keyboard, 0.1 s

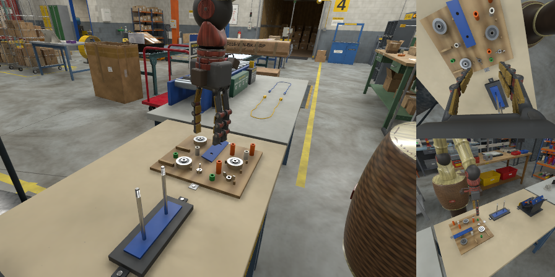R 7 251 538, 0 100 1, 72 1 -69, 69. Base. Camera 396, 1 45 89, 100 -3 0

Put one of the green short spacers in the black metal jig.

> d3 f15 s4 e3 x35
